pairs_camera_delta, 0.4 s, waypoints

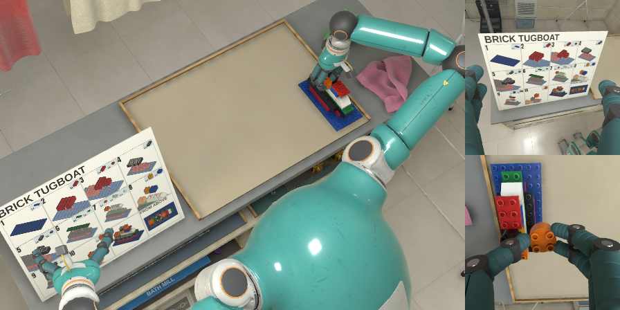R 260 -205 1920, -6 49 87, -81 48 -33, 22, tips 0 -22 145, 12 17 147, -12 19 146. L -322 186 1411, -25 -41 88, 94 -33 11, 126, tips 0 75 145, 12 -74 147, -12 -74 147. Base. Camera 1720, 5 -48 -87

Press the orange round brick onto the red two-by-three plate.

R: position x=+45 y=-8 z=+9 rotation rx=-0.2 ry=+2.0 rz=+3.2 grip=-15 thumb thumb_x=+0 thumb_y=+18 thumb_z=-7 index index_x=+0 index_y=-16 index_z=-6 middle middle_x=+0 middle_y=-13 middle_z=-4 | L: position x=+0 y=+0 z=+0 rotation rx=-0.1 ry=+0.0 rz=+0.0 | base forward=+0 left=+0 turn_left=+0.0
